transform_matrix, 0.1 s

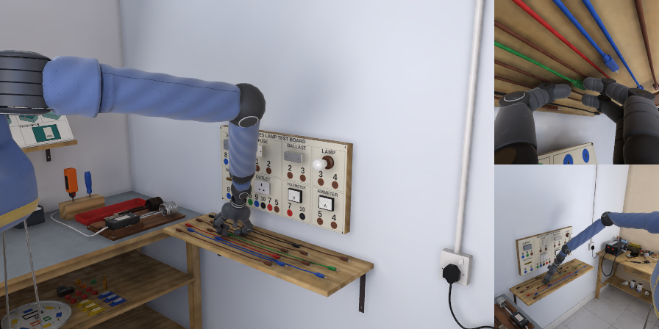R 962 -384 831, 43 33 -84, -30 93 21, 18, tips 0 -21 159, 15 20 160, -15 19 160. Base. Camera -831 -1059 1577, 92 31 -24, 32 -95 -1
matrix: -0.852 -0.298 0.430 0.962 -0.161 0.932 0.326 -0.384 -0.497 0.208 -0.842 0.831; gripper: 0.018; thumb: 0.000 -0.021 0.159; index: 0.015 0.020 0.160; middle: -0.015 0.019 0.160
base: 0.000 0.000 0.000

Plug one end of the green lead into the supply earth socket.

matrix: -0.853 -0.296 0.429 0.962 -0.161 0.932 0.324 -0.385 -0.496 0.208 -0.843 0.827; gripper: 0.012; thumb: 0.000 -0.016 0.159; index: 0.015 0.016 0.161; middle: -0.015 0.015 0.160
